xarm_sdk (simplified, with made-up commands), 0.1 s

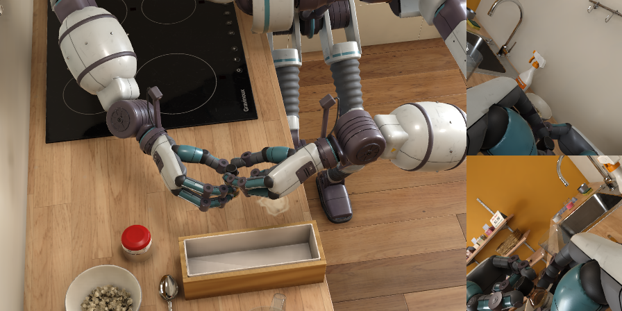R 657 -359 156, 27 94 -23, 96 -28 0, 25, tips 22 36 153, 30 81 154, 6 82 154. L 663 -343 196, -44 -82 -36, -88 47 0, 6, tips 22 -39 153, 24 -77 155, 9 -54 83. Camera 1590 -457 1418, -62 7 -78, 14 99 -2
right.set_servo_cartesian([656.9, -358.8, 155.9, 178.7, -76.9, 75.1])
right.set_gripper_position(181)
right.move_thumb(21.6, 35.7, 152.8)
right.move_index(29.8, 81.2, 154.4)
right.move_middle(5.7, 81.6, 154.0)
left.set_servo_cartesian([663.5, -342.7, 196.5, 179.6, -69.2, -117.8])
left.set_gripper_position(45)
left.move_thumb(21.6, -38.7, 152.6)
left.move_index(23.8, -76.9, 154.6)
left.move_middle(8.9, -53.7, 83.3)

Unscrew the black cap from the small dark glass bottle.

right.set_servo_cartesian([656.9, -358.6, 156.0, 178.9, -76.9, 75.0])
right.set_gripper_position(70)
right.move_thumb(25.6, 70.7, 138.8)
right.move_index(28.8, 57.2, 145.4)
right.move_middle(6.7, 69.6, 149.0)
left.set_servo_cartesian([663.4, -342.7, 196.6, 179.7, -69.2, -117.9])
left.set_gripper_position(0)
left.move_thumb(25.6, -74.7, 138.6)
left.move_index(29.8, -41.9, 139.6)
left.move_middle(8.9, -54.7, 80.3)
